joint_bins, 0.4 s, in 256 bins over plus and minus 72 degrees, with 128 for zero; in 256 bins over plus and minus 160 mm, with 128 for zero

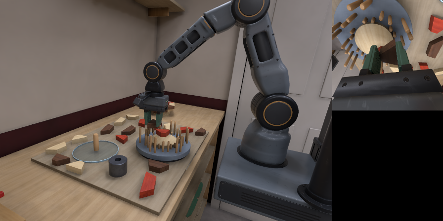R joints -10 17 117 0 47 93, 448 66 126, 0 1 -100, 99 12 0, 33. Torso joints 526. Base. Camera 149 664 373, 37 -88 -29, -91 -40 7

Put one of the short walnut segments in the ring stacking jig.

130 130 130 128 124 136 0 128 128 128 128
